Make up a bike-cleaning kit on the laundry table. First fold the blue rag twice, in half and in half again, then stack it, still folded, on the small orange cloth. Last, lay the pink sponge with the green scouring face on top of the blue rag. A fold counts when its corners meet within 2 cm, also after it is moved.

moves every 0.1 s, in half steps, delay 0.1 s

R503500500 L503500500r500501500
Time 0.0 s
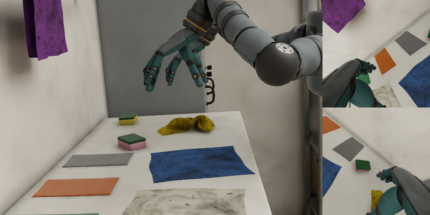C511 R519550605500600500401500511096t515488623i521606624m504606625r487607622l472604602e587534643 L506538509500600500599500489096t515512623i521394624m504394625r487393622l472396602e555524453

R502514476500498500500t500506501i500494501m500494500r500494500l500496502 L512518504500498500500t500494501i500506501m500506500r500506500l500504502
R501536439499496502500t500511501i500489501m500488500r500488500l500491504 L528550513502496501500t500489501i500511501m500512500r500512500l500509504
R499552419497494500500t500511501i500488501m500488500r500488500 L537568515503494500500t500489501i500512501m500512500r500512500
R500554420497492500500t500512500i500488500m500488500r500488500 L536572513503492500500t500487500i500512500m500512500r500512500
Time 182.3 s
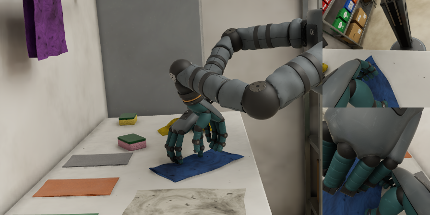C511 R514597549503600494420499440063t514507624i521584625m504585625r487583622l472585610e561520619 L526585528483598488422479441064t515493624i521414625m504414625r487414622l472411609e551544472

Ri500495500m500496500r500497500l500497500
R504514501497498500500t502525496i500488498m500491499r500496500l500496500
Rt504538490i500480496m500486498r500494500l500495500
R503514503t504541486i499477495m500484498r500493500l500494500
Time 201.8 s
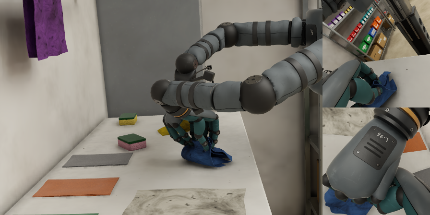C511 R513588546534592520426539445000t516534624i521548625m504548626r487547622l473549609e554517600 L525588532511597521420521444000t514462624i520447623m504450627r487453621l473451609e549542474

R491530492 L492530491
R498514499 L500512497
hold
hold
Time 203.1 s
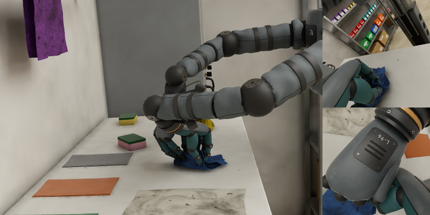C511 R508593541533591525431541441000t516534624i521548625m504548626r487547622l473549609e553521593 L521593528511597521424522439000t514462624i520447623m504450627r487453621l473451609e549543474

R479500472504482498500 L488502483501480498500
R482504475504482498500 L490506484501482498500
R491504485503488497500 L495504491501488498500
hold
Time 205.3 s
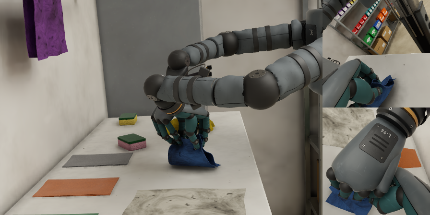C511 R508579540519597513428523435000t516534624i521548625m504548626r487547622l473549609e556519607 L521579528505598517425515436000t514462624i520447624m504450627r487453621l473451609e549536468

R533456529482516519500 L522454520491516511500
R531460525484514520500 L520460519491514511500
R528466520485512519500 L519466515492512509500
R517480511491506511500 L511480509496508505500
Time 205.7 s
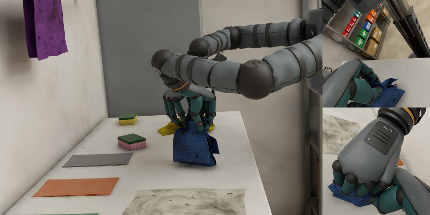C511 R513570545505600500419504441000t516534624i521549625m504548626r487547622l473549609e561518620 L524570531499599511418505443000t514461624i520447624m504450627r487453621l473451609e548532469

R507494503497502503500
L501500498500500500500
hold
hold
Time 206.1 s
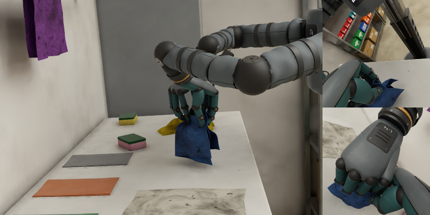C511 R514568547500600496417498444000t516534624i521549625m504548626r487547622l473549609e564518624 L525568532497600509416502446000t514461624i520447624m504450627r487453621l473451609e547531470

hold
R504498501
R504498501
hold
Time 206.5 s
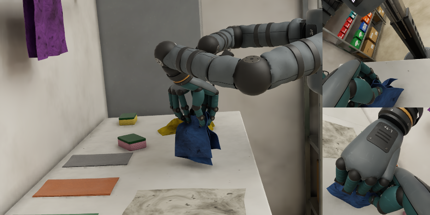C511 R515568547500600496417498444000t516534624i521549625m504548626r487547622l473549609e564517624 L525568532497599510416502446000t514461624i520447624m504450627r487453621l473451609e547531470

hold
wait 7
R505510497486500491500 L506500499488500493500
R507522495475498483500 L507504501474500484500
R504526498474500481500 L506508502473502483500
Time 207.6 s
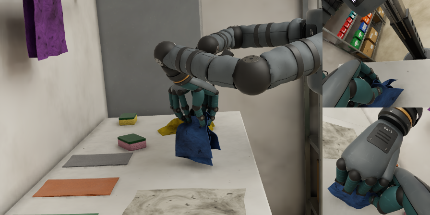C511 R515570546505599490417498444000t516534624i521549625m504548626r487547622l473549609e565521625 L526568531501600503416502446000t514461624i520447624m504450627r487453621l473451609e545530475

R503526497476500485500 L504508501477502487500
R505526497482500488500e505522504 L504512501482500491500e490490538
R505526497486500491500 L504516501485500490500e494492533
R505526497489500494500 L503518500489500494500e493492528
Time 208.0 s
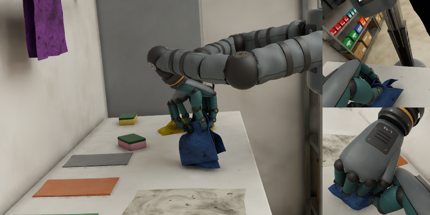C511 R516575545516595474417498444000t516534624i521549625m504548626r487547622l473549609e567526627 L527571531511598486416502446000t514461624i520447624m504450627r487453621l473451609e543528482

R504528498492500494500 L501520498493500497500
R501524498 L501522498
R501524496 L503524497
R501522496 L501522496
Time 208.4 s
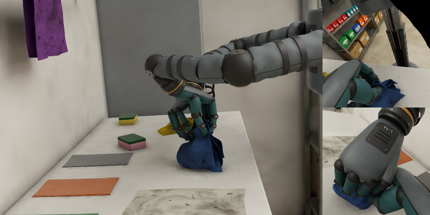C511 R516581544519593469417498444000t516534624i521549625m504548626r487547622l473549609e567529626 L526575531514597482416502446000t514461624i520447624m504450627r487453621l473451609e543528484

R501520496 L499520494
R500512497 L500512497
hold
hold
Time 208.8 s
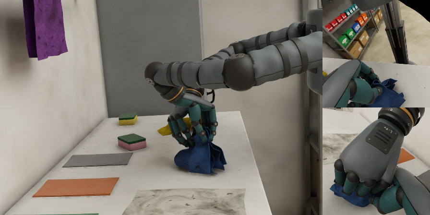C511 R515585544519593469417499444000t516534624i521549625m504548626r487547622l473549609e567531625 L526579530514597482416502446000t514461624i520447624m504450627r487453621l473451609e543530484

hold
hold
hold
R501498498 L503500497
hold
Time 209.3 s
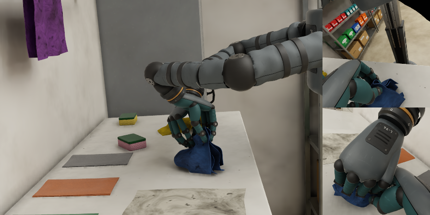C511 R515585544519593469417498444000t516534624i521549625m504548626r487547622l473549609e567531625 L526579530514597482416502446000t514461624i520447624m504450627r487453621l473451609e543530484

hold
R503498500
L503498500
R501496498501500498500 L504496498498500499500
R499484492506496489500 L502482494498500496500
R497470485510492478500 L499468489499498492500
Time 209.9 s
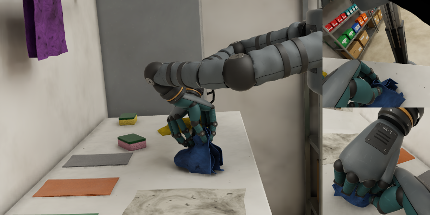C511 R515584543521593470418501443000t516534624i521549625m504548626r487547622l473549609e565530623 L526578530515597481416502446000t514461624i520447624m504450627r487453621l473451609e543530485

R497470485511492473500 L499466486500496490500e495480509
R499478486511490473500 L500474490499496489500e496480515
R500488490511488470500 L502484494496498489500
R502498494510488469500 L504490498496498489500
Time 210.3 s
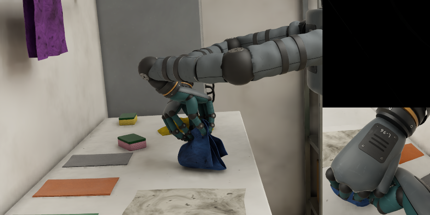C511 R515579541541589481424522438000t516534624i521549625m504548626r487547622l473549609e558527612 L525572528523596481417509444000t514461624i520447624m504450627r487453621l473451609e542526487

R504504495506490474500 L507496501493498489500
R508506499502490478500 L510500503492498491500e497494529
R519510508499494486500 L518506509493498492500e498496522
R529514516496498492500 L527508517494500495500
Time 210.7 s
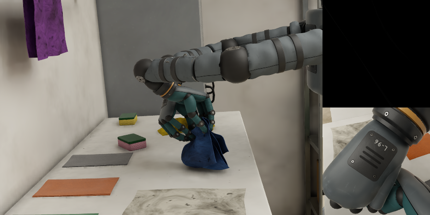C511 R516579540558580487434537434000t516534624i521549625m504548626r487547622l473549609e556527604 L526571528530593478419512443000t514461624i520447624m504450627r487454621l473451609e542526490

R531516522495500493500 L532512524493500497500
R530518524497500495500 L531514525495500496500
R529518521 L529514521497500497500
R528514520498500499500e511504524 L526514519498500499500e501504508
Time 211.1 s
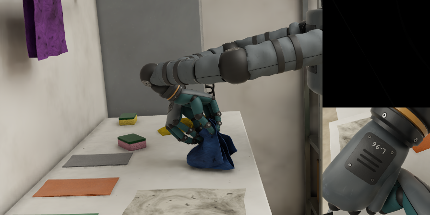C511 R522583545563577485437539432000t516534624i521549625m504548626r487547622l473549609e559531612 L532574533534590473419513442000t514461624i520447624m504449627r487454621l473451609e542528491

R518508512 L518508509
hold
hold
hold
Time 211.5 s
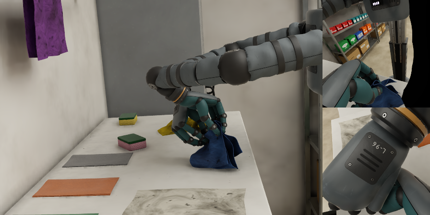C511 R525585547563576485437538432000t516534624i521549625m504548626r487547622l473549609e560531614 L535576535534590473419513442000t514461624i520447624m504449627r487453621l473451609e542528491

hold
hold
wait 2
R497474500501504514500 L503482497507498508500
R494452501504506529500 L499464494515496517500
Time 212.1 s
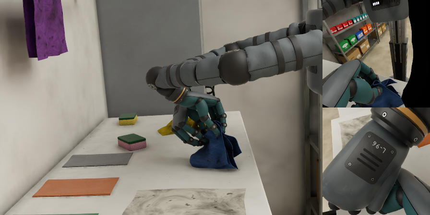C511 R525584547562577485437538432000t516534624i521549625m504548626r487547622l473549609e561530616 L535575535533590473420513442000t514461624i520447624m504449627r487453621l473451609e542527489

R494444501505506535500 L499458494518496519500
R493450499508504535500 L499466494519496521500
R490456500509500533500 L495476496519494521500
R490462500510496532500 L494484498520494519500
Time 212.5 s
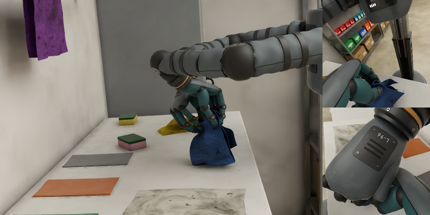C511 R522573547539591487426523436000t516534624i521549625m504548626r487547622l473549609e563522622 L533568535519597487420508441000t514461624i520447624m504450627r487453621l473451609e543523478

R490468500510492532500 L493490499520494519500
R488470498512490533500e498472499 L493494499521492522500
R488474498512490533500e500472500 L492494501520492524500
R490476497513492531500 L492496501520492524500
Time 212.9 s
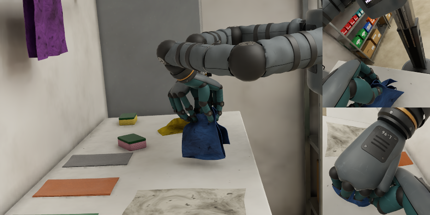C511 R518567548516599497426510433000t516534624i521549625m504548626r487547622l473549609e563515623 L530566535503600504422505437000t514461624i520447624m504450627r487453621l473451609e547523468

R488478498513492531500 L492498504521490525500
R487478500513490531500 L489498504521488525500
R487478500514490530500 L486496504521490525500
R486478501516490528500 L487496507521490525500
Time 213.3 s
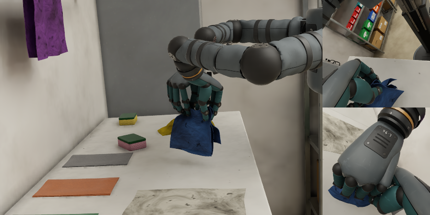C511 R513562548491599508430500429000t516534624i521549625m504548626r487547622l473549609e563511622 L527565536484597519427501432000t515461624i520446624m504450627r487453621l473451609e551525459

R484478500519490528500 L487496507520490526500e520502470
R484476500519492528500 L485496506520490526500
R484474500519492528500 L481494508520490526500
R482472500519490528500 L478492511520488526500
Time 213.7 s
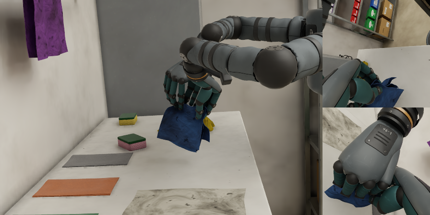C511 R508557548470593520435495424000t516534624i521549625m504548626r487547622l473549609e562508620 L522564538463588531432498426000t515460624i520446624m504450627r487453621l473451609e556526452

R482472500519488528500e496482486 L476492511519488528500
R482474503519488528500e497482487 L474492513519488528500
R483478502519488528500 L473494514519490528500
R483482502517488529500 L473496514517490529500
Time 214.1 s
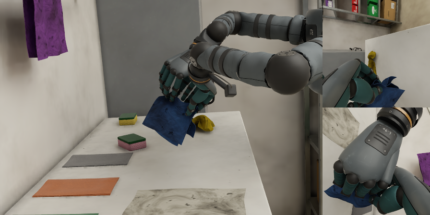C511 R504551548451583529442494418000t516534624i521549625m504548626r487547622l473549609e562505618 L516562541446575538439496421000t515460624i520446624m504450627r487453621l473451609e559528449

R482488503517490529500 L473500514516490531500
R483492505516490528500 L473504514514490530500
R485494503514490530500 L473504511516490528500
R485494503514492530500 L471504513516490531500
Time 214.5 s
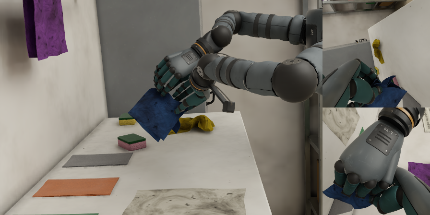C511 R498547549430563534452494413000t516534624i521549625m504548626r487547622l473549609e561506618 L507561544426553542447493415000t515460623i520446624m504450627r487453621l473451609e562533448

R487496503514492530500 L471506513515490533500
R487498503513490531500 L470508514513492531500
R486500504512490533500e497520497 L467508515513492531500
R486502504512492530500e497520497 L471508513512492530500
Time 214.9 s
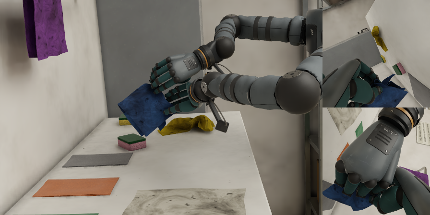C511 R493546549415541534460493409000t516534624i521549625m504548626r487547622l473549609e561510618 L499562547413529541455491411000t516460623i520446624m504450626r487453621l473451609e563541450

R493500502508496519500 L485506509508496519500
hold
hold
hold
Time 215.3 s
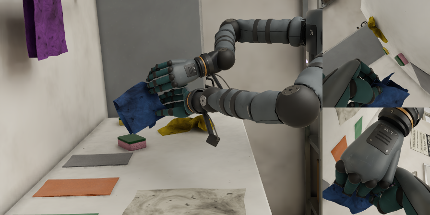C511 R491545550411529534463493407000t516534624i521549625m504548626r487547622l473549609e561512618 L496563548410517540459491409000t516460623i520446624m504450626r487453621l473451609e564545451

hold
hold
hold
R503498503 L505500504
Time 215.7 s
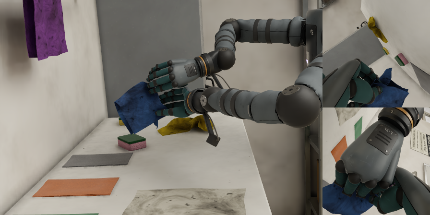C511 R492545550411529534463493408000t516534624i521549625m504548626r487547622l473549609e561512618 L496563548410517540459491409000t516460623i520446624m504450626r487453621l473451609e564544451

hold
hold
hold
hold
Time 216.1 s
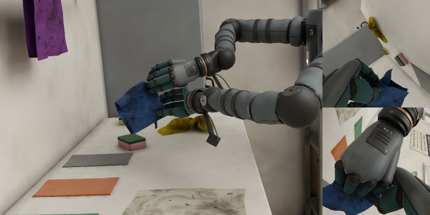C511 R492545550411529534463493407000t516534624i521549625m504548626r487547622l473549609e561512618 L496563548410517540459491409000t516460623i520446624m504450626r487453621l473451609e564545451

L503498503
hold
hold
hold
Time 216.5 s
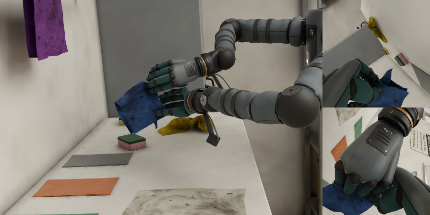C511 R492545550411529534463493408000t516534624i521549625m504548626r487547622l473549609e561512618 L496563548410517540459491409000t516460623i520446624m504450626r487453621l473451609e564545451

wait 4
Lt505462477i500519491m501515492r501500500
Lt503474487i501510495m500506495r500494501l499494501
Lt500499498i501495500m500489500r500489500l498485501
Lt499514501i500486501m500485500r499479500l499479500
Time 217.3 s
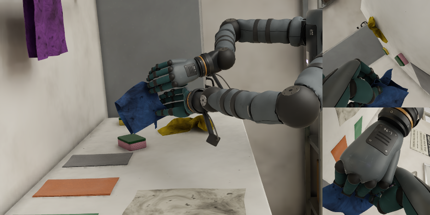C511 R492545550411529534463493408000t516534624i521549625m504548626r487547622l473549609e561512618 L496563548410517540459491409000t516460623i521445624m504449626r487450622l472448610e564545451

Lt499518501i499486501m501481500r501482500l500485500
Lt499518502i500488501m500487499r501487500l501494499
Lt500507501i500496500m500494499r501495500l501496499
Lr500499500
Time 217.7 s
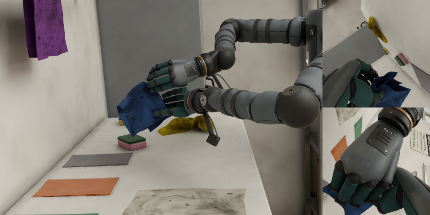C511 R492545550411529534463493408000t516534624i521549625m504548626r487547622l473549609e561512618 L496563548410517540459491409031t515476624i521430625m504430625r488430622l472432610e564545451

Lt500499500i500501500m500501500
hold
hold
hold
